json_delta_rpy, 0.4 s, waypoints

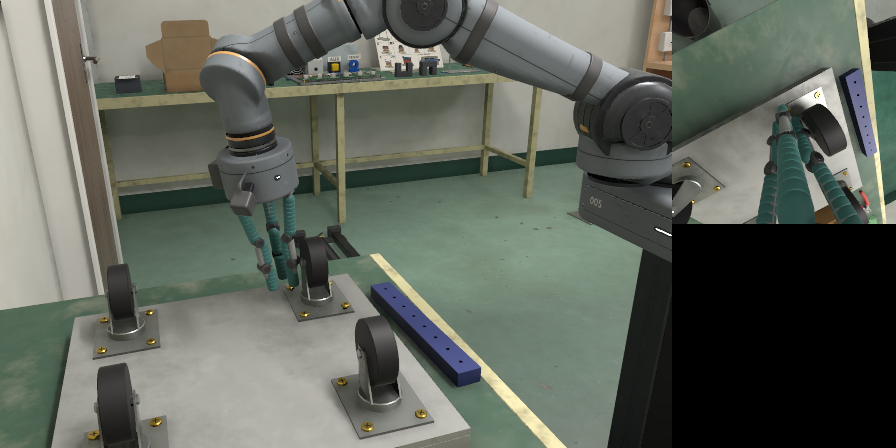R 614 -114 839, -15 -5 -99, -94 -32 16, 19. Base. Camera 754 651 1215, -26 -90 -36, -96 29 -2

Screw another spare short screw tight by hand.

{"arm": {"position": {"x": -2.2, "y": -0.1, "z": -13.1}, "rotation": {"roll": 0.0, "pitch": 0.1, "yaw": 0.9}}, "base": {"forward": 0.0, "left": -0.1, "turn_left": 0.0}}
